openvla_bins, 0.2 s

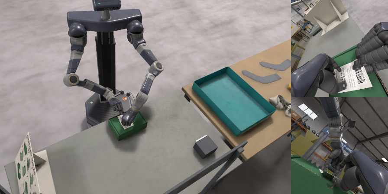R -168 122 1718, 39 91 -15, 29 -27 -92, 13, tips 16 25 125, 16 62 125, 7 44 73, -10 40 66, -22 40 59. L -134 184 1692, -10 64 77, 70 -50 51, 18, tips 15 -23 124, 15 -69 125, 7 -44 75, -10 -40 66, -21 -39 60. Base. Camera 1528, 9 -63 -77

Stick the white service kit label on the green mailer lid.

126 125 129 128 128 128 33 128 129 128 128 128 128 128 128 128 128 128 128 129 127 129 128 128 128 128 128 128 50 128 128 128 128 128 128 128 128 128 128 128 128 128 128 128 128 128 128
